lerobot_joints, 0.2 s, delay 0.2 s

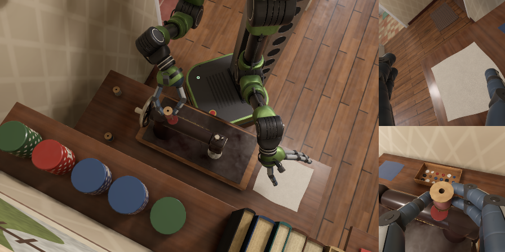R joints -46 30 99 55 -89 67, 451 344 315, 34 76 -55, 92 -40 2, 23, tips 0 -20 145, 12 20 146, -12 21 147. L joints 75 -4 130 -4 -90 94, 96 666 179, -56 56 -61, 81 25 -52, 126, tips 0 75 145, 12 -74 147, -12 -74 147. Torso joints 574. Camera 500 719 1271, -10 -30 -95, -94 33 -1
{"right_j1.pos": -45.5, "right_j2.pos": 30.3, "right_j3.pos": 99.0, "right_j4.pos": 55.2, "right_j5.pos": -89.1, "right_j6.pos": 67.1, "right_grip.pos": 19, "right_thumb_x.pos": 0.0, "right_thumb_y.pos": -20.0, "right_thumb_z.pos": 144.9, "right_index_x.pos": 11.5, "right_index_y.pos": 20.2, "right_index_z.pos": 146.2, "right_middle_x.pos": -11.5, "right_middle_y.pos": 21.0, "right_middle_z.pos": 146.5, "left_j1.pos": 74.6, "left_j2.pos": -3.8, "left_j3.pos": 130.1, "left_j4.pos": -3.8, "left_j5.pos": -89.6, "left_j6.pos": 94.2, "left_grip.pos": 100, "left_thumb_x.pos": 0.0, "left_thumb_y.pos": 75.2, "left_thumb_z.pos": 145.4, "left_index_x.pos": 11.5, "left_index_y.pos": -74.1, "left_index_z.pos": 146.5, "left_middle_x.pos": -11.5, "left_middle_y.pos": -74.1, "left_middle_z.pos": 146.5, "t1.pos": 574.4}

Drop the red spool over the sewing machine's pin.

{"right_j1.pos": -46.4, "right_j2.pos": 29.6, "right_j3.pos": 99.7, "right_j4.pos": 55.0, "right_j5.pos": -88.9, "right_j6.pos": 67.3, "right_grip.pos": 7, "right_thumb_x.pos": 0.0, "right_thumb_y.pos": -13.0, "right_thumb_z.pos": 142.9, "right_index_x.pos": 11.5, "right_index_y.pos": 13.2, "right_index_z.pos": 144.2, "right_middle_x.pos": -11.5, "right_middle_y.pos": 13.6, "right_middle_z.pos": 144.4, "left_j1.pos": 74.6, "left_j2.pos": -3.8, "left_j3.pos": 130.1, "left_j4.pos": -3.8, "left_j5.pos": -89.6, "left_j6.pos": 94.2, "left_grip.pos": 100, "left_thumb_x.pos": 0.0, "left_thumb_y.pos": 75.2, "left_thumb_z.pos": 145.4, "left_index_x.pos": 11.5, "left_index_y.pos": -74.1, "left_index_z.pos": 146.5, "left_middle_x.pos": -11.5, "left_middle_y.pos": -74.1, "left_middle_z.pos": 146.5, "t1.pos": 574.5}
